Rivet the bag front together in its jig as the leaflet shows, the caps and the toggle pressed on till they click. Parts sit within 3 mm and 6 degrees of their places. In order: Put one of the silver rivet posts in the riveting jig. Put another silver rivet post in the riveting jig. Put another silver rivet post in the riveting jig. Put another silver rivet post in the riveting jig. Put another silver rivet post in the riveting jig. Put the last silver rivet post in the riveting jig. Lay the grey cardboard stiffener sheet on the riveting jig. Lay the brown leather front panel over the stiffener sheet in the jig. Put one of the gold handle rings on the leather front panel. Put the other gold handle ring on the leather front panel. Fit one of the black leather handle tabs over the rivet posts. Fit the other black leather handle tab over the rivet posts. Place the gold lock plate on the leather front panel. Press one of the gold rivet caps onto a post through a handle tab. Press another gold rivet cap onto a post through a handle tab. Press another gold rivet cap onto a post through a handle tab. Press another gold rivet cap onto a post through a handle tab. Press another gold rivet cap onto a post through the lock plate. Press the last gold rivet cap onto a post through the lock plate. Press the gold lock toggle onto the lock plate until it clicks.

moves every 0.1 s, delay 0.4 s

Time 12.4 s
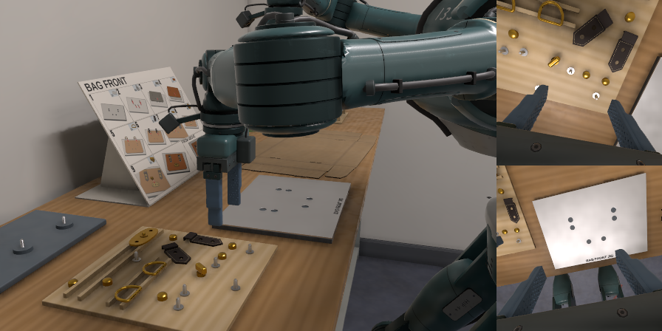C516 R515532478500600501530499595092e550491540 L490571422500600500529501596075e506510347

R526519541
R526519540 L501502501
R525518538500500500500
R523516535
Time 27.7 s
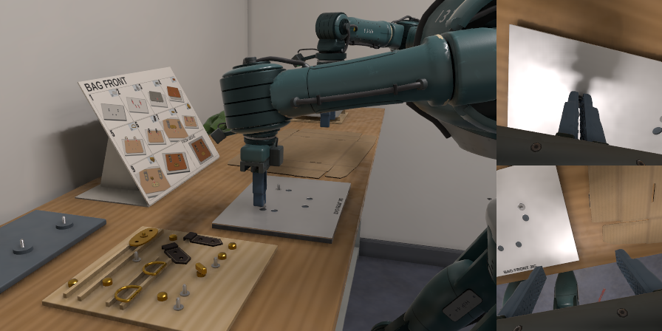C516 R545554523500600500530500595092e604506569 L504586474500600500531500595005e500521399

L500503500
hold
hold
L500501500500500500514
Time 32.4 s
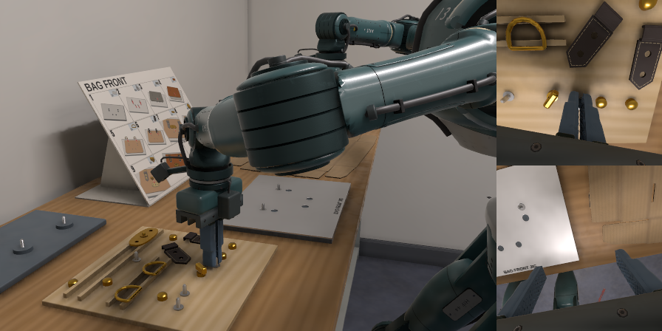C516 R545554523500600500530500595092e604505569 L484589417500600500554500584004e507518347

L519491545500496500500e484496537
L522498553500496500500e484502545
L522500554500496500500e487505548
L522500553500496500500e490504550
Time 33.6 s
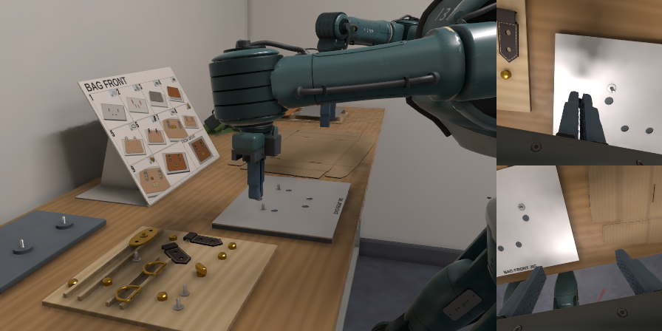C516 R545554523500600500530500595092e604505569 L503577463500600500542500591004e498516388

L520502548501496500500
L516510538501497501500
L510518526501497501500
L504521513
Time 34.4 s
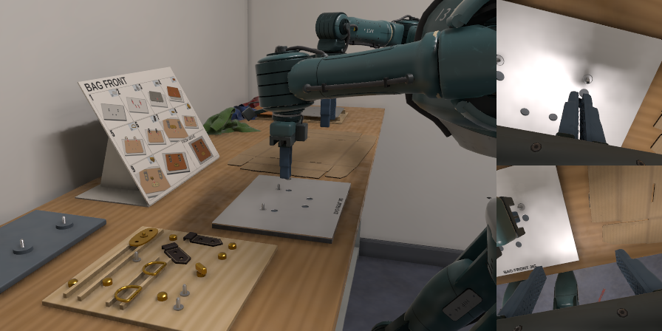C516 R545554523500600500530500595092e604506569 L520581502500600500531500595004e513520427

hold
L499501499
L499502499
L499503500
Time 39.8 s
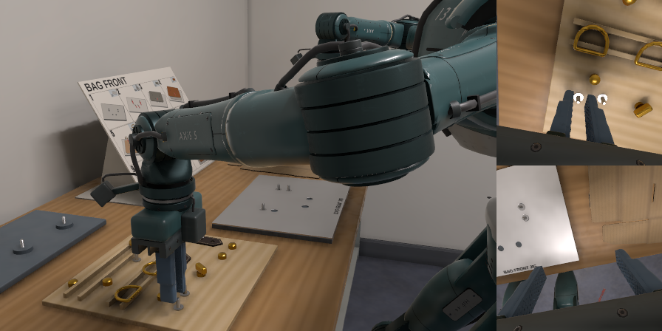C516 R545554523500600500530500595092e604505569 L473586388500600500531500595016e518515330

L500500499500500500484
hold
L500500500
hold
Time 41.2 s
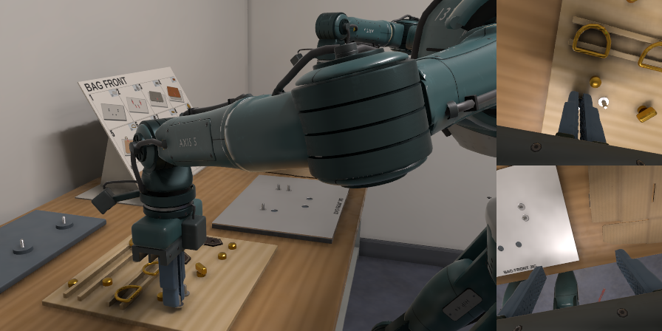C516 R545554523500600500530500595092e604506569 L473587388500600500531500595005e518515331

L522498552
L522500553
L522500552e479503535
L523500552e480500537
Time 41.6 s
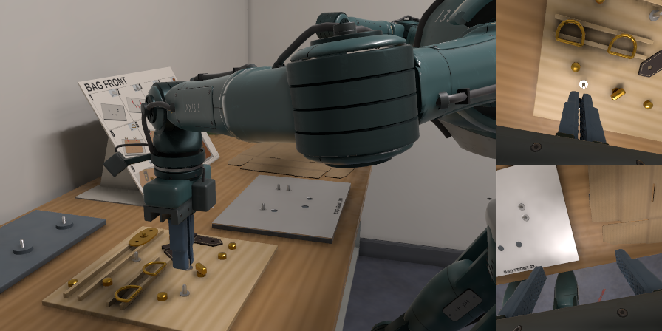C516 R545554523500600500530500595092e604506569 L477577397500600500531500595005e516512332

L523500553501500500500
L523500553
L522500553
L522500551
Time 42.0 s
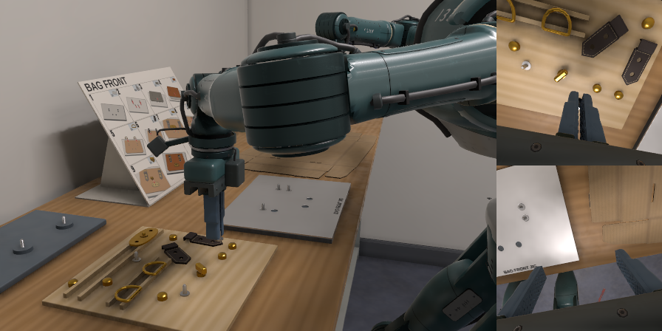C516 R545554523500600500530500595092e604506569 L486577419500600499531501595005e507513345

L523500552e492503549
L523500552e495500550
L522500550
L520502546
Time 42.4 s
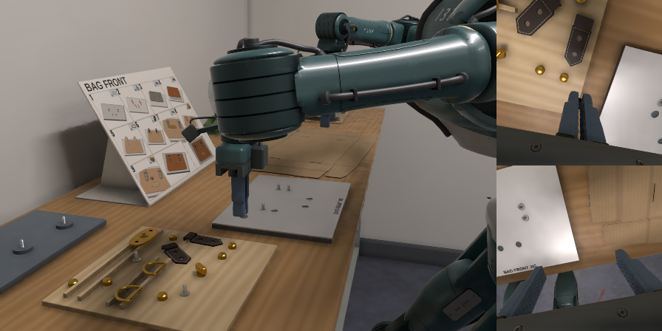C516 R545554523500600500530500595092e604506569 L496577441500600500531500595005e500515364

L516510536
L511518525
L505521513
L501518504
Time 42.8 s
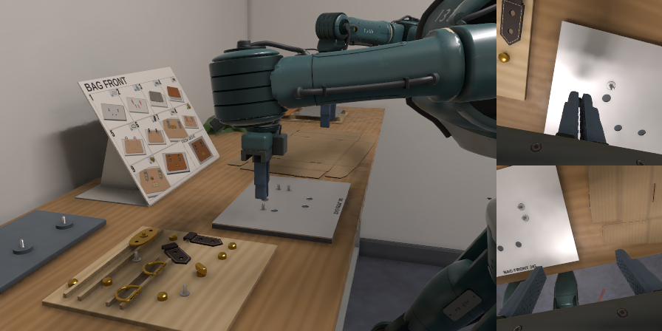C516 R545554523500600500530500595092e604506569 L506577463500600499531501595005e498516386

L500511500
hold
hold
hold
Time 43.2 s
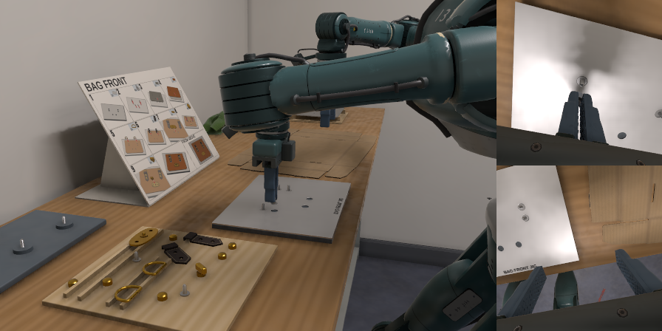C516 R545554523500600500530500595092e604506569 L510584472500600499531500595005e500520398

L500502499
L500503499
L501504500
L500503500
L500503500
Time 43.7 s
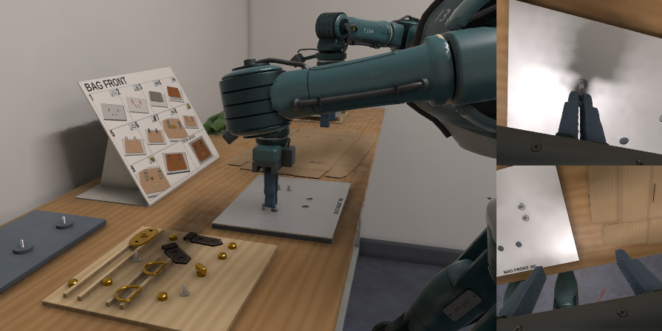C516 R545554523500600500530500595092e604506569 L510586472500600500531500595005e500522398

L500503500
hold
hold
L500502500
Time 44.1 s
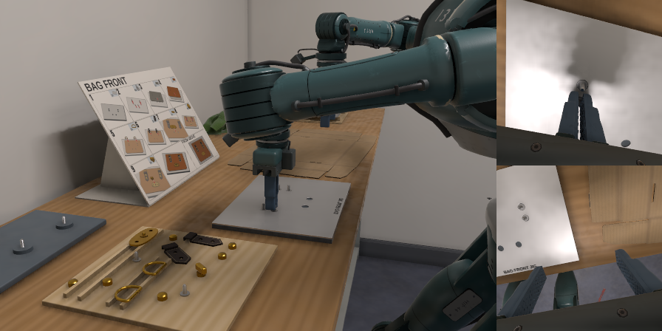C516 R545554523500600500530500595092e604506569 L510588472500600500531500595005e500522398

L500501500500500500515
L500501500500500500507
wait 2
L500498500
L500493500
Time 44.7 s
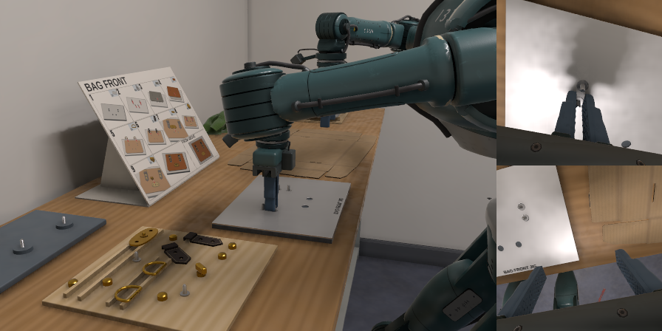C516 R545554523500600500530500595092e604506569 L510588472500600500531500595014e500523397

L499486499
L496478493500499500500
L492474484500498500504e495484483
L485481468500496500500e494485467
L479492455500495500500
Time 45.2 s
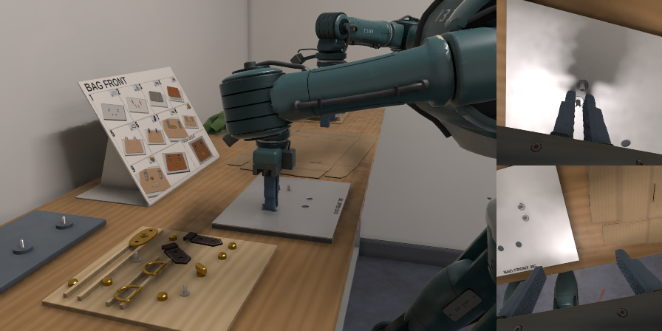C516 R545554523500600500530500595092e604506569 L510587472500600500531500595012e500522397

L476499449500495500500
L476500448500495500500
L476501448499495500500
L476500449499495500500e509493454
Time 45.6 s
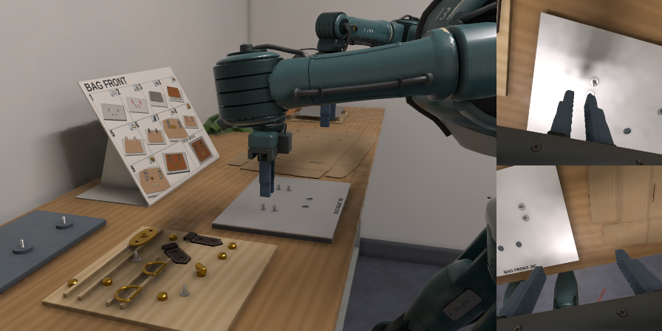C516 R545554523500600500530500595092e604505569 L507578465500600500528500596016e498516390

L476500449499495500500
L475500448500495500500
L476501449500496500500
L476500449500495500500
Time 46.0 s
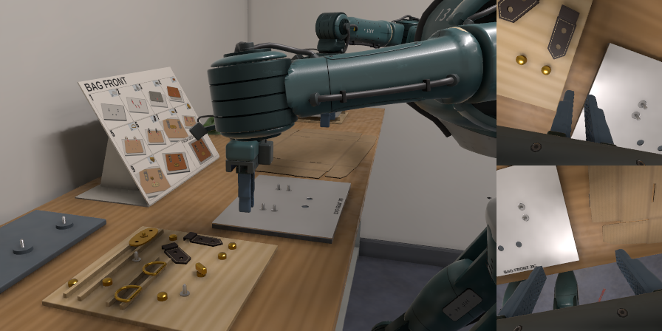C516 R545554523500600500530500595092e604506569 L496577443500600500521500598016e499516367

L477500451499495500500
L478500453499495500500
L482503459499496500500e515496478
L486507468500497500500e511497485
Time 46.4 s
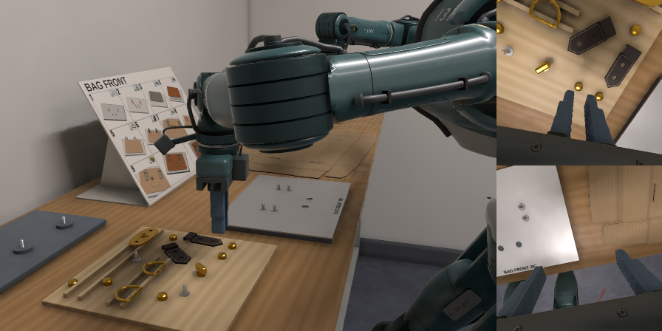C516 R545554523500600500530500595092e604506569 L485578421500600501514499599016e506514348

L490512481500498500500
L495514491
L499509497
hold
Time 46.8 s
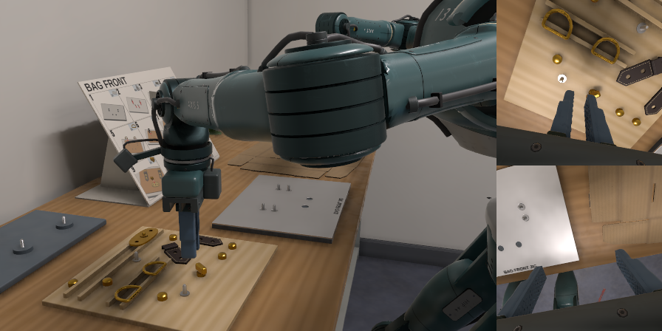C516 R545554523500600500530500595092e604506569 L476578402500600500507500600016e513513336

L500501501
hold
L500501500
L501506500
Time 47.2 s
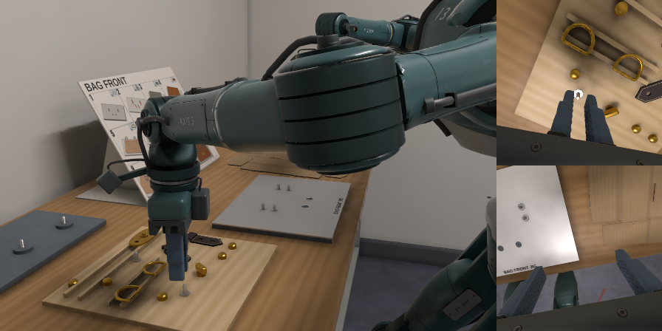C516 R545554523500600500530500595092e604505569 L473583396500600500505500600016e515514334

L501511500
L500513501
L499511500
L500509500
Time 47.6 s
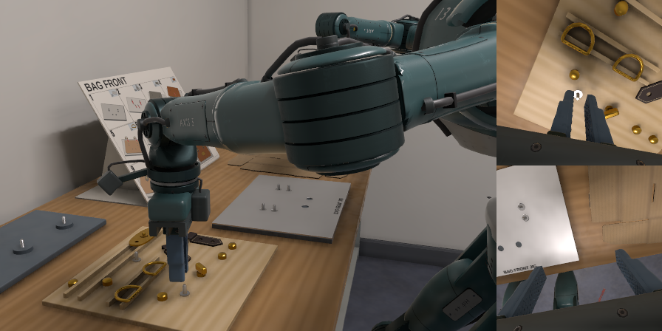C516 R545554523500600500530500595092e604505569 L473583396500600500505500600016e515514334

L500506500
hold
hold
L500500500500500500484
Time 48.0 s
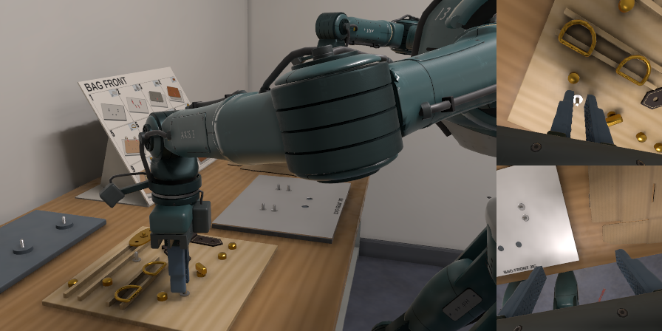C516 R545554523500600500530500595092e604505569 L474588397500600500505500600016e514516335

hold
hold
hold
hold
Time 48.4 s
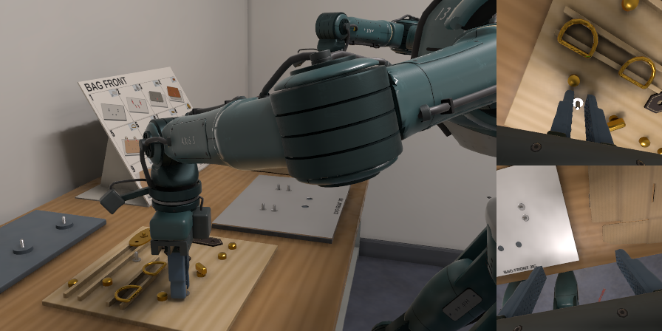C516 R545554523500600500530500595092e604505569 L474589396500600500505500600016e514516335

hold
L500492500
L501484501
L503475506500501500500
L507473512
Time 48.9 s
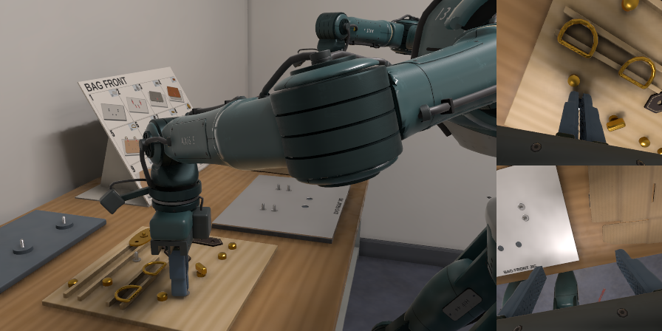C516 R545554523500600500530500595092e604505569 L474589396500600500505500600004e514516335

L515480526500502500500
L523491539500503500500e486497519
L527498547500504500500e482500527
L527499546500504500500e482501530
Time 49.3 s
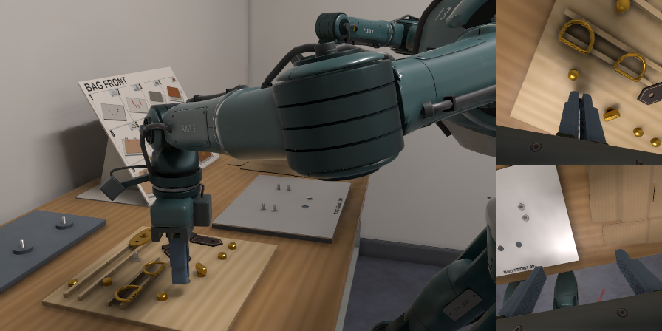C516 R545554523500600500530500595092e604505569 L474583397500600500506500600004e514514335

L528500547500504499500
L528500547500504500500
L528501546501503500500
L528501546501503500500
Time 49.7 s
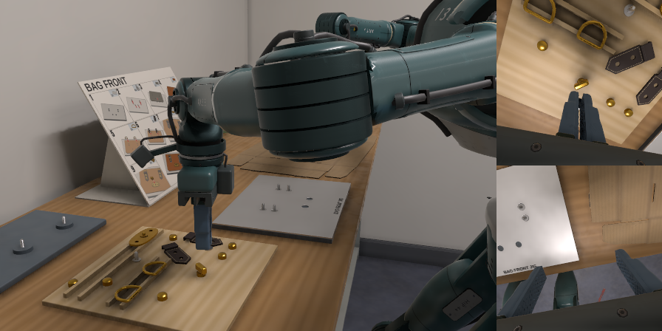C516 R545554523500600500530500595092e604506569 L483578412499600500510500600004e509513342

L527500546501504500500e489504543
L527499546500504500500e490500546
L527500546500503500500
L528500546500503500500
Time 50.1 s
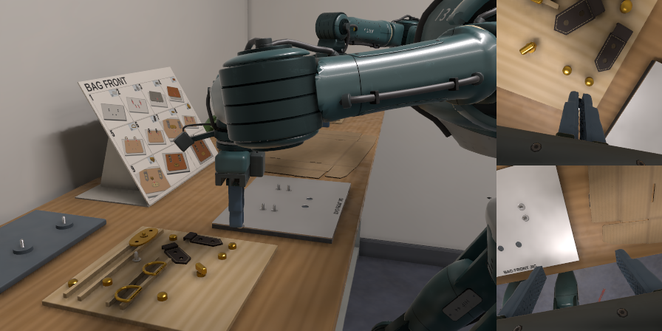C516 R545554523500600500530500595092e604506569 L495578431500600500515500599004e502515357

L528499547501504500500
L528500547501504500500
L528500546501504500500
L528500546500504500500e510500548
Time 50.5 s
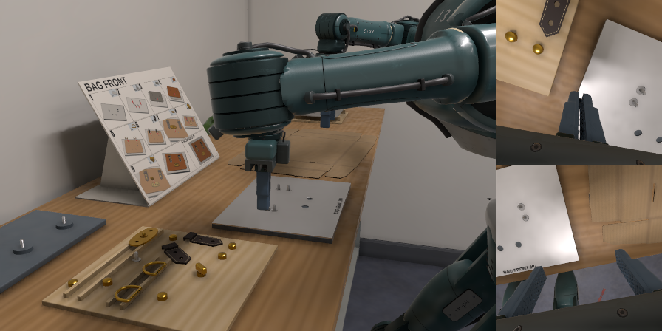C516 R545554523500600500530500595092e604506569 L507578450500600499520501598004e498516376

L526501543500503500500
L524503540501503500500
L518511530501503500500
L512518520
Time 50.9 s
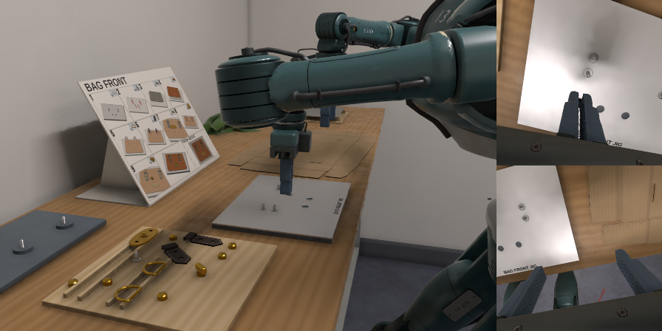C516 R545554523500600500530500595092e604506569 L519578470500600500526500597004e500518397

L505520509500501500500
L502517503
L500510500
hold
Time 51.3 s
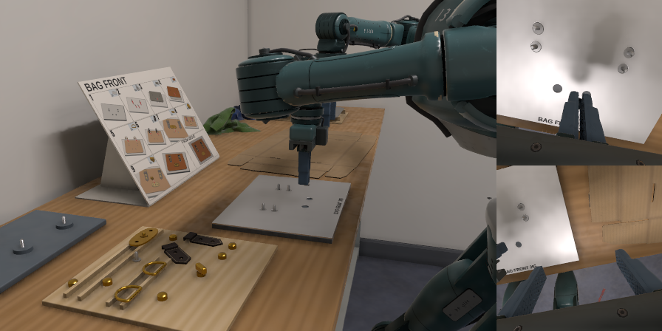C516 R545554523500600500530500595092e604506569 L529580486500600500530500595004e506520415

hold
hold
L500501499
L500502499
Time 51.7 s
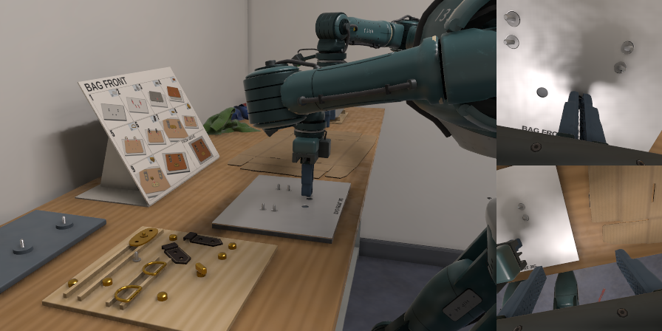C516 R545554523500600500530500595092e604506569 L530587489500600500531500595004e508523417

L500503499
L500503499
L500503500
L500503500
hold
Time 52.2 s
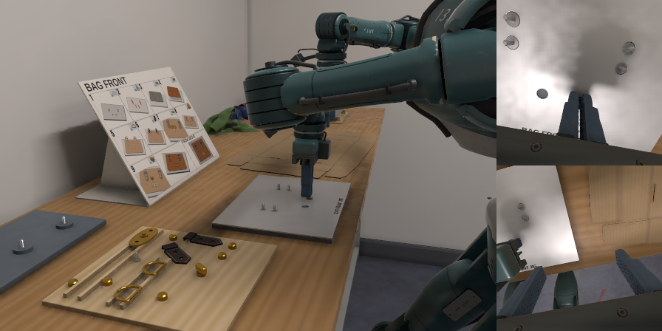C516 R545554523500600500530500595092e604506569 L530587489500600500531500595004e508524417

hold
L500501500500500500515
L500501500500500500507
hold
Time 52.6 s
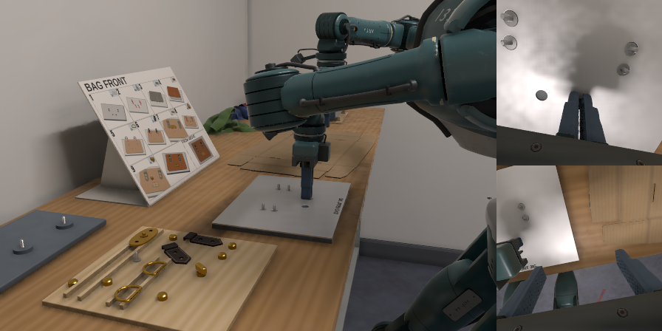C516 R545554523500600500530500595092e604506569 L530588488500600500531500595004e508524417

hold
L500499500
L500493500
L499485499
L495477496e494484494
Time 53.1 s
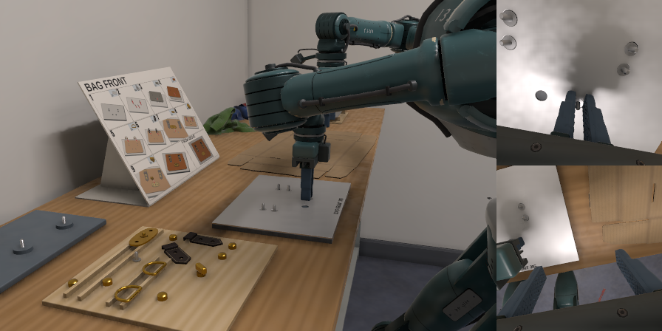C516 R545554523500600500530500595092e604506569 L530589488500600500531500595011e508525417

L488473490500500500505
L476480480
L464491470
L459498465
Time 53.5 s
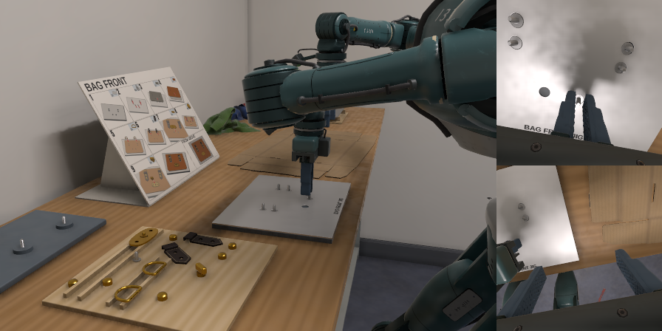C516 R545554523500600500530500595092e604506569 L530584488500600500531500595011e507523417

L457499464
L458500464
L458500464
L458500464e496494464
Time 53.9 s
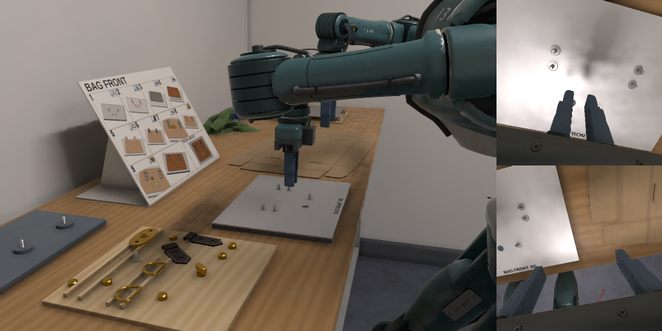C516 R545554523500600500530500595092e604506569 L518578479500600500531500595016e502518407

L457500464e498494465
L457500464e500496467
L458501464e501497471
L459501464
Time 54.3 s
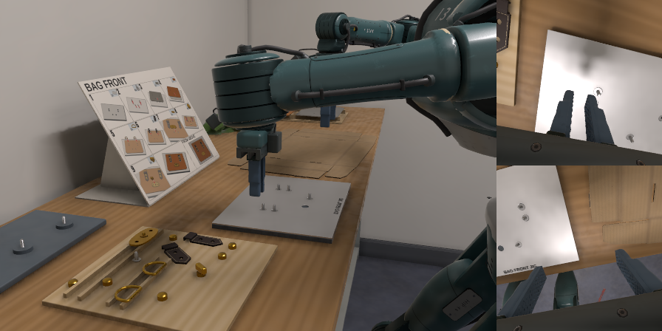C516 R545554523500600500530500595092e604506569 L500577464500600500531500595016e499517390

L459500464
L458499464
L459500465
L460501466
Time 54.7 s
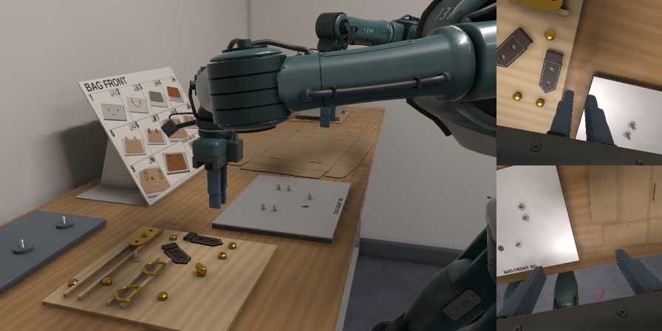C516 R545554523500600500530500595092e604505569 L482578448500600500531500595016e498515376

L463501468500500500500
L468503473e500498497
L475507478
L485511487
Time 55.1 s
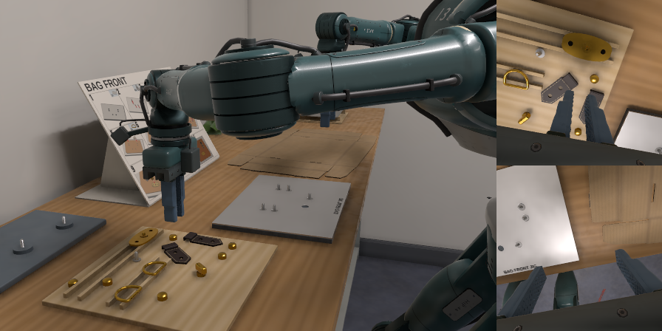C516 R545554523500600500530500595092e604506569 L464577434500600500531500595016e499515368

L493514494
L498510499
hold
hold
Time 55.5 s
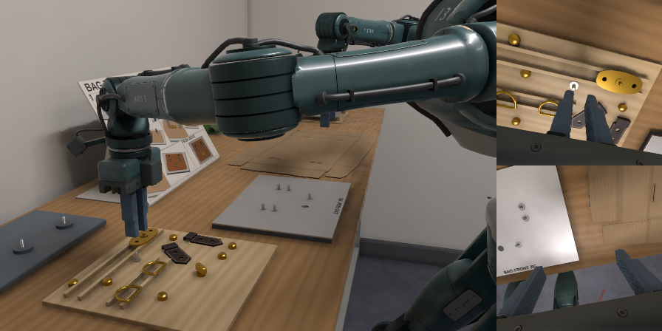C516 R545554523500600500530500595092e604506569 L452579423500600500531500595016e500515365

hold
L500504500
L500509500
L500511500
L500509500
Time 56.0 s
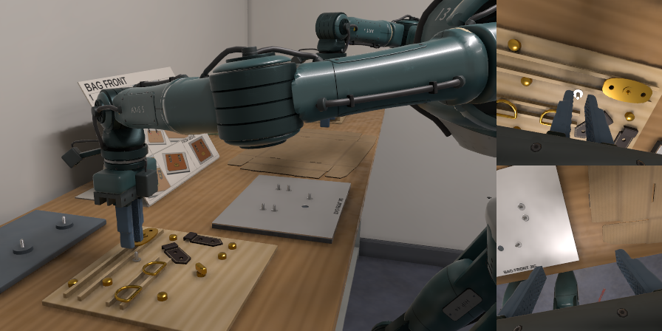C516 R545554523500600500530500595092e604506569 L451583422500600500531500595016e500517366

L500506500
L501505500
hold
hold
